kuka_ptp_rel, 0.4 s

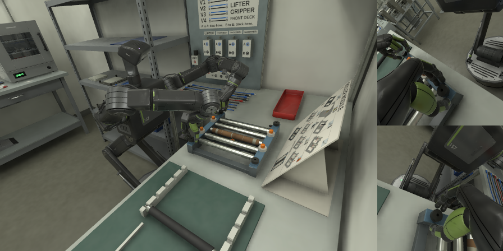R joints 124 15 -125 75 -20 98 58, 416 -79 73, 0 -1 -100, -97 24 0, 33, tips 15 23 124, 23 71 126, 6 71 125, -10 40 66, -21 39 59. L joints 115 51 -104 92 142 -86 -77, 416 195 72, -1 0 -100, 45 89 0, 33, tips 15 -23 124, 24 -71 125, 6 -71 125, -10 -40 66, -21 -39 59. Torso joints 254. Base. Camera 835 -605 552, -54 66 -52, 81 57 -11

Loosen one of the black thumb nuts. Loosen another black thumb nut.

R: PTP_REL {A1 5.05, A2 14.78, A3 -0.74, A4 16.87, A5 -0.60, A6 -28.90, A7 39.12}
R: GRIP(33.3)
L: PTP_REL {A1 -3.65, A2 -10.87, A3 2.63, A4 -9.42, A5 -1.09, A6 -19.95, A7 -28.05}
L: GRIP(33.2)
